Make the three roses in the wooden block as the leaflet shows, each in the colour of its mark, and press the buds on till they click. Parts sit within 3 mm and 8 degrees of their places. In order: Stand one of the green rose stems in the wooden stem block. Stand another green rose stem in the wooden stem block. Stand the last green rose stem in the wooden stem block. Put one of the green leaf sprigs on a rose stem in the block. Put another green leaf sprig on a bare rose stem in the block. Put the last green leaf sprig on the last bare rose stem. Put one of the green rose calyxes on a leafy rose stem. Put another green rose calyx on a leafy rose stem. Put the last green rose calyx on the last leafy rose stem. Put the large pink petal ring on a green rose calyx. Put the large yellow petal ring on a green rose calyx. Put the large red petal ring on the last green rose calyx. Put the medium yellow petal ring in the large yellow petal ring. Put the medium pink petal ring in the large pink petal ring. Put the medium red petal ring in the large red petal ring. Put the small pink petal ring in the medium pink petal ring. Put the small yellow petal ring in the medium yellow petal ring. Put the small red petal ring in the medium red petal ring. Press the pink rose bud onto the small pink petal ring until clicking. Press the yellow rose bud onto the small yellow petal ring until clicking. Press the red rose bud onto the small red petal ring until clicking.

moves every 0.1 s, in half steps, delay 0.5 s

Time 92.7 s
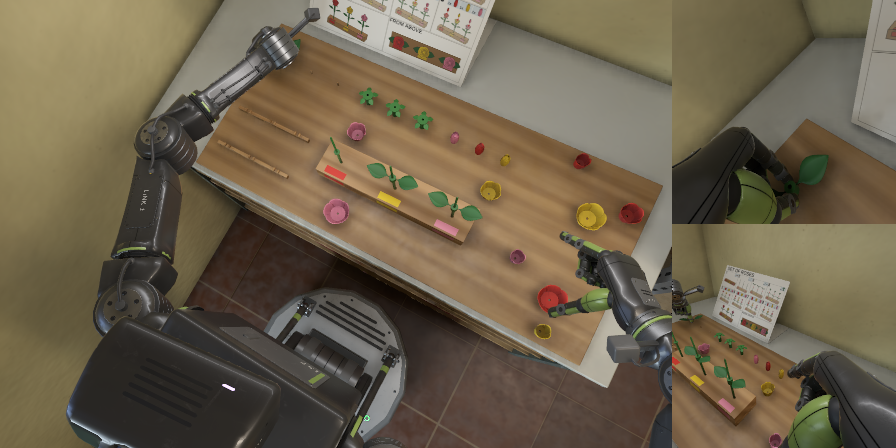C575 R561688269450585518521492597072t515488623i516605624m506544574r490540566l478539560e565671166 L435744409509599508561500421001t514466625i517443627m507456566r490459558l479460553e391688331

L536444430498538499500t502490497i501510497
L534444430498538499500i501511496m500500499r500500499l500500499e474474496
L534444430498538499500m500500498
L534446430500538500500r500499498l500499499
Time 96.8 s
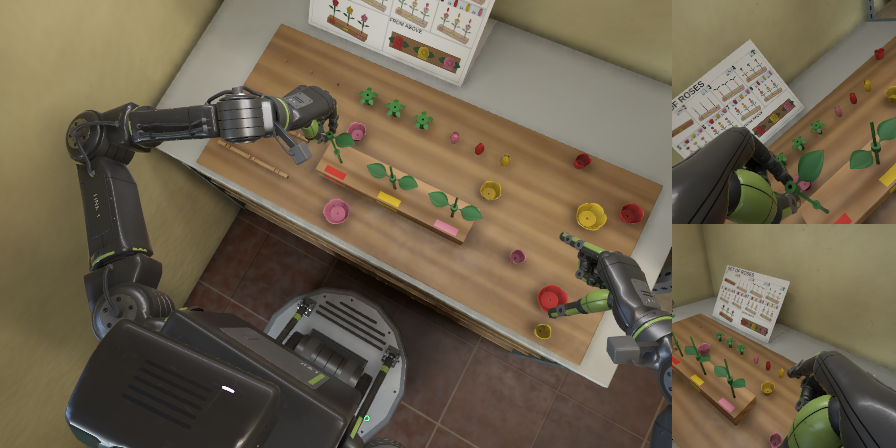C575 R561688269450585518521492597072t515488623i516605624m506544574r490540566l478539560e565670166 L468702340511599493433502426002t515466625i516443627m507456568r490459560l478459554e372675329

L496514498
L497532501
L497546501
L497552501
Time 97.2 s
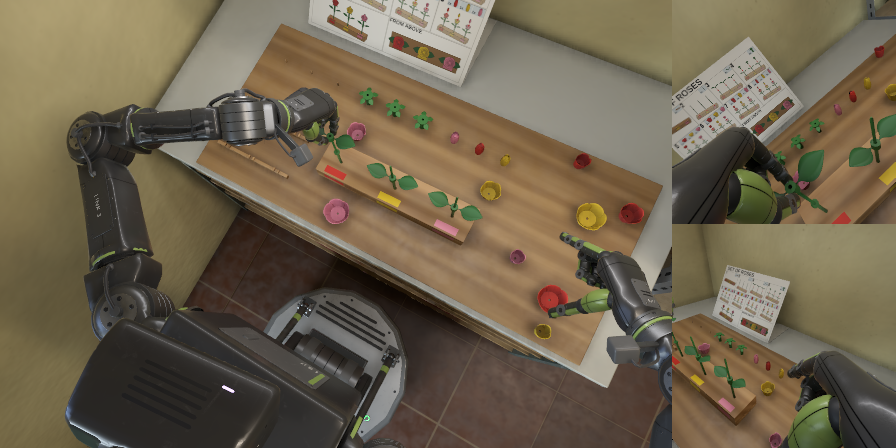C575 R561688269450585518521492597072t515488623i516605624m506544574r490540566l478539560e565670166 L469703340511599493433503426002t515466625i516443627m507456568r490459560l478459554e372676328

L497552501e495516496
L497548501
L496534500500500500500
L496522500t501495499i501506498
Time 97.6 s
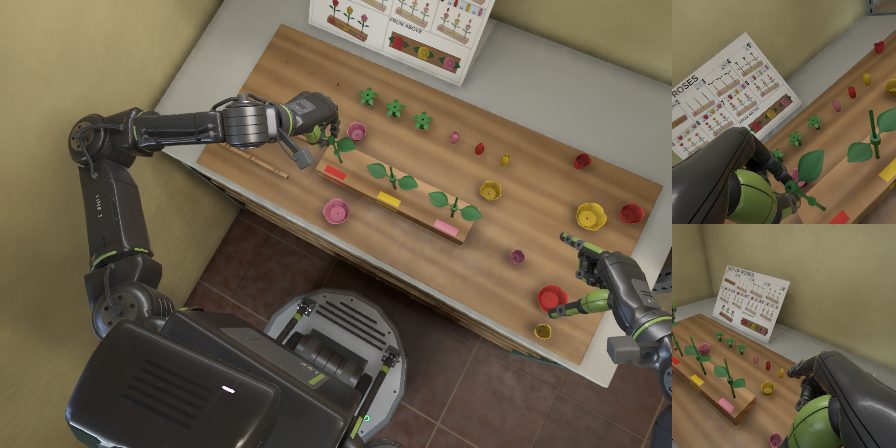C575 R561688269450585518521492597072t515488623i516605624m506544574r490540566l478539560e565670166 L468710340511599493433502426002t515466625i516443627m507456568r490459560l478459554e371679328

L498512499t500498500i500502500
Lt500501500i500499500
L498498499t500503500i500497500
Lt500505500i499493500
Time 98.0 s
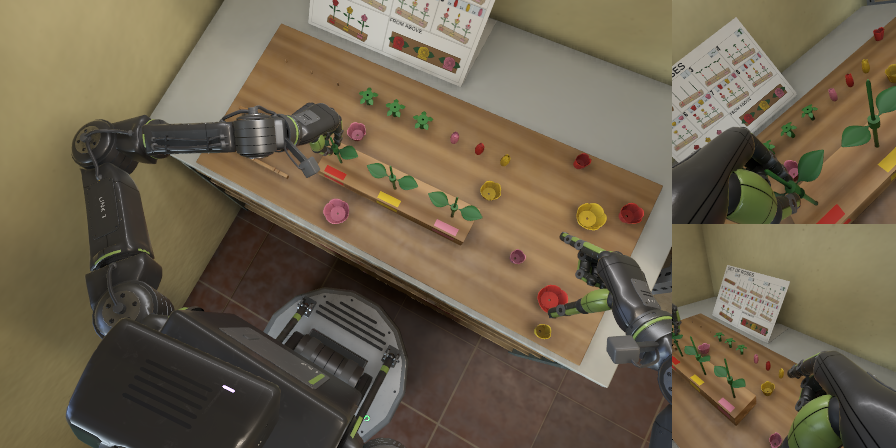C575 R561687269450585518521492597072t515488623i516605624m506544574r490540566l478539560e565671166 L468721340511599493433502426002t515466625i516443627m507456568r490459560l478459554e370683327

Lt500509499i498484499m500500503r500500502l500500502
Lt500507499i499486497m500500505r500500503
Lt500501499i500494497r500499503
Li500501499m499500503r500500502l500500502
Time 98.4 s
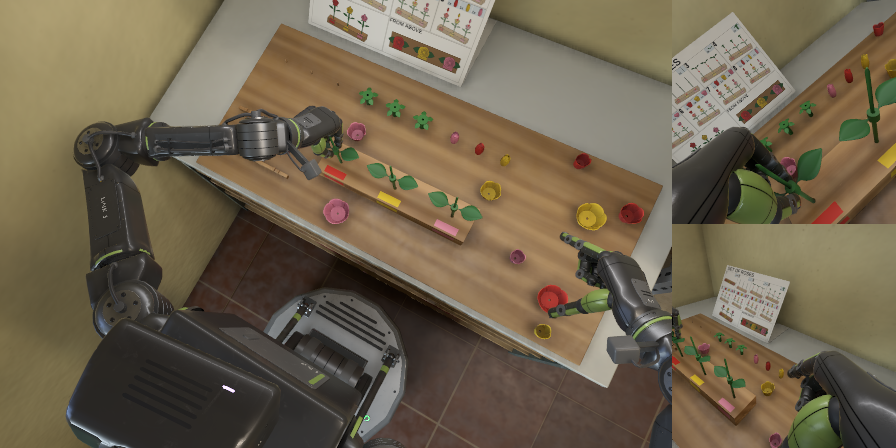C575 R561688269450585518521492597072t515488623i516605624m506544574r490540566l478539560e565671166 L468722340511599493433502426004t515468625i516443627m507456568r490459560l478459554e370683327

Lt500497500r500500502
Li500503500m500500502l500500502
Li500502500m500500501r500500502
Lr500501501
